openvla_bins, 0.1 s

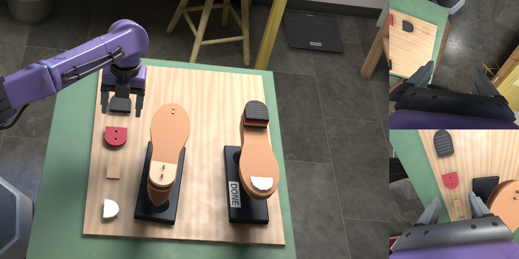R -171 -50 1515, -14 67 73, 99 11 9, 67. L -137 -511 1647, -14 66 74, -16 -75 64, 94. Base. Camera 1250, 14 -66 -74

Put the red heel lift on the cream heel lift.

125 135 138 128 127 127 183 128 128 128 128 128 128 255 128 128 128
